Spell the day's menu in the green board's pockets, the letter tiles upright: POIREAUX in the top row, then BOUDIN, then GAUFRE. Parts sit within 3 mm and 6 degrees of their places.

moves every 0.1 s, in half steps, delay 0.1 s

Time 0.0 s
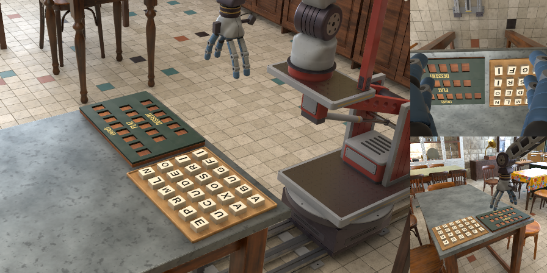C531 R526668644501600500555500416126t518426647i518574647m482574647r482426647e584559703

hold
B504500500
B516500500
B532500500
B547500500
B557500500
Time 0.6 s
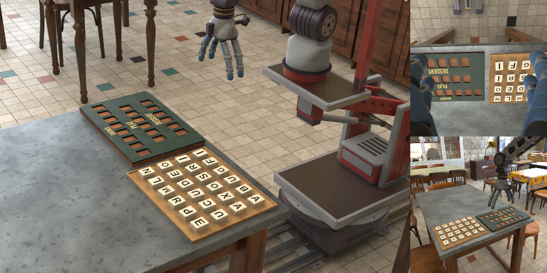C531 R520668639500600500555500416126t518426647i518574647m482574647r482426647e579559700

B562500500
B563500500
B558500500
B549500499
B536500499
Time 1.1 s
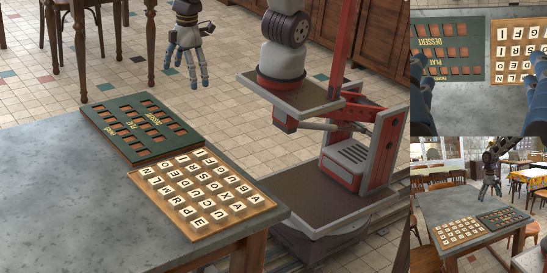C531 R494668623501600500555500416126t518426647i518574647m482574647r482426647e554559684

B520500500
hold
hold
hold
hold
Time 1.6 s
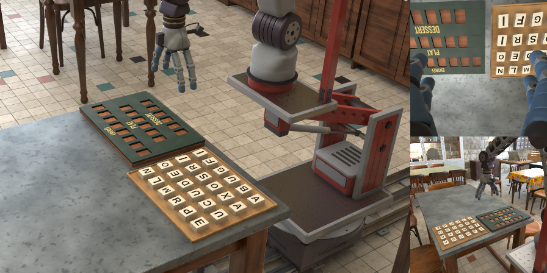C531 R489668619501600500555500416126t518426647i518574647m482574647r482426647e546559678

hold
R503506483501506498500t500502500i500499500m500499500r500501500
R507514465502514497500t500505500i500495500m500495500r500505500
R513520447503522495500t500508500i500492500m500492500r500508500
R514522441503528495500t500510500i500490500m500490500r500510500
R516524435501530494500t500510500i500490500m500490500r500510500
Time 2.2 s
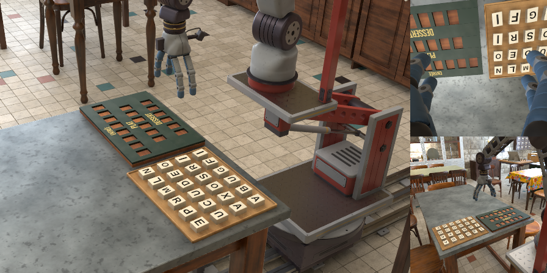C531 R490670613503600501548500412121t518431647i518568647m482568647r482432647e543561674

R514524434501530494500t500508500i500489500m500489500r500511500
R513524436501528494500t500506500i500489500m500489500r500511500
R513524436501528494500t500505500i500489500m500489500r500511500
R513524436500530493500t500505500i500489500m500489500r500511500
R513524436500530493500t500507500i500489500m500489500r500511500
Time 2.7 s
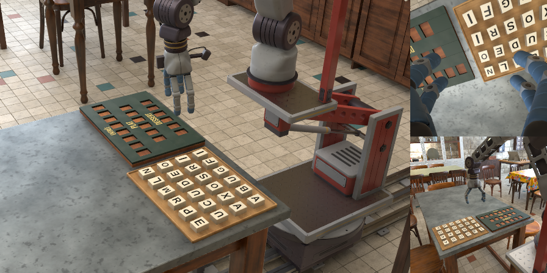C531 R494676597508600502524500403092t518444647i518552647m482552647r482448647e538567661

R513524436500530493500t500508500i500489500m500489500r500511500
R513524436500530493500t500509500i500489500m500489500r500511500
R513524436500530493500t500508500i500489500m500489500r500511500
R510524436500528493500t500508500i500494500m500494500r500506500
R511524434497528493500t500508500i500495500m500495500r500505500
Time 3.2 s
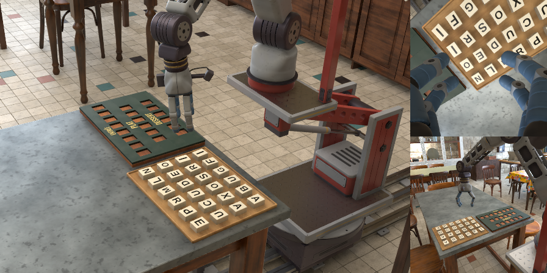C531 R497682580515599500497501400064t518456647i518536647m482536647r482464647e534574650

R513524436497530493500t500510500i500496500m500496500r500504500
R512524437497530493500t500507499i500499499m500499499r500501499
R510524436497530493500i500492498m500492498r500508498
R510524436497528493500i500498500m500498500r500502500
R512524437497528493500
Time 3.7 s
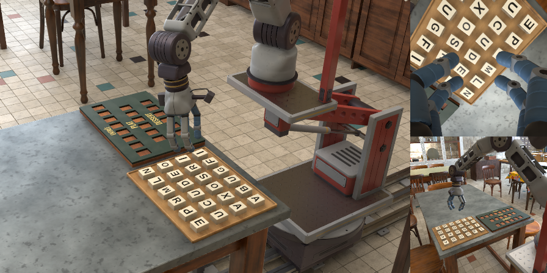C531 R500689564519598495472500404046t518468646i518530646m482530646r482470646e531583639

R511526439497530493500t500506499i500495499m500495499r500505499
R511528439495530492500t500500501i500501500m500501500r500499500
R510532441494530494500t500500501i500501500m500501500r500499500
R510536445494530494500t500500501i500503501m500503501r500497501
R509542450496530495500
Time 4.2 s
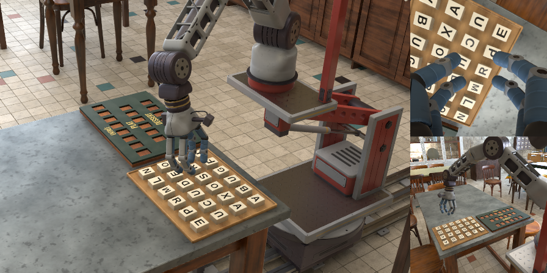C531 R503695548523596487449500414042t518470647i518527646m482527646r482473646e529591631

R506548455496528495500i500501500m500501500r500499500
R505554464494528494500
R502558473494528494500
R500554484495526497500
R501544491497520498500
